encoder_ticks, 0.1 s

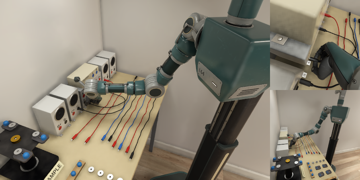R joints 17 14 10 69 -20 -82 125, 517 -430 25, 43 -5 -90, -58 -78 -23, 0, tips 15 36 106, 18 57 108, 6 45 63, -10 43 56, -21 42 51. Torso joints 876. Base. Camera 475 440 776, -22 -77 -60, -97 25 4
2240,2203,2159,2839,1817,1110,3473,0,15,36,106,18,57,108,6,45,63,-10,43,56,-21,42,51,876,0,0,2048

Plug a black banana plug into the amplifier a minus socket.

2264,2210,2158,2808,1816,1123,3472,0,22,64,85,26,29,85,6,45,63,-10,43,57,-21,41,51,876,0,0,2048
